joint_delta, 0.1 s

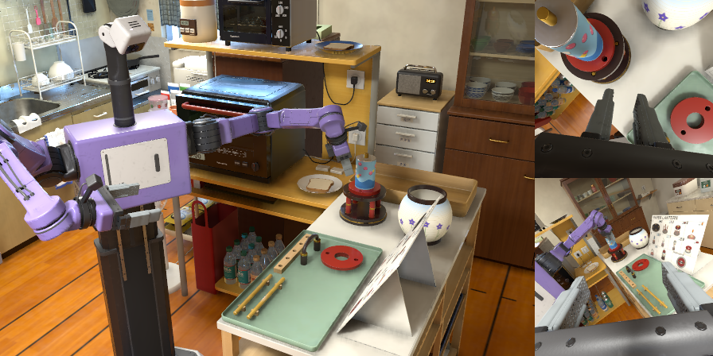R joints 138 28 24 78 75 -98 116, 545 -101 437, -18 97 -15, 96 13 -24, 94. L joints 103 119 91 110 21 127 5, 270 672 244, -3 38 -92, 89 -40 -20, 28. Torso joints 818. Base. Camera 1677 -392 1000, -80 43 -41, 48 88 -2

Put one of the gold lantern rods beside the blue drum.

L488470476552521508479500 B500500500
